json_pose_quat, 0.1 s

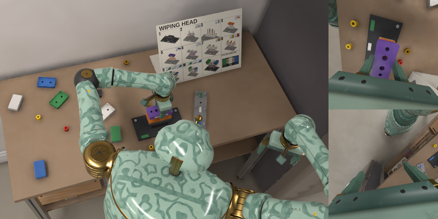R 300 -323 307, 0 0 -100, 0 100 0, 110. L 447 139 102, 0 0 -100, 81 59 0, 50. Base. Camera -357 3 1506, 50 7 -86, 30 -95 9
{"right": {"position": [0.300, -0.323, 0.307], "rotation": [0.000, -0.001, 1.000, 0.000], "gripper": 0.110}, "left": {"position": [0.447, 0.139, 0.102], "rotation": [0.000, 0.453, 0.892, -0.001], "gripper": 0.050}, "base": [0.000, 0.000, 0.000]}

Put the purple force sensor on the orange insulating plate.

{"left": {"position": [0.447, 0.139, 0.100], "gripper": 0.040}}
